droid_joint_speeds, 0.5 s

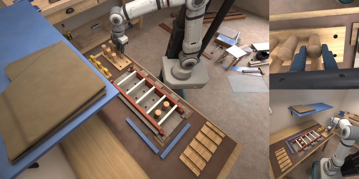R joints 93 10 101 0 68 -45, 38 -468 98, 0 -2 -100, 73 68 -1, 29. Torso joints 300. Base. Camera 671 -382 683, -49 0 -87, 2 100 -1

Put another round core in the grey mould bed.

[-0.02, -0.03, -0.07, 0.00, 0.10, 0.02, 0.99, 0.000, 0.000, 0.000, 0.000]
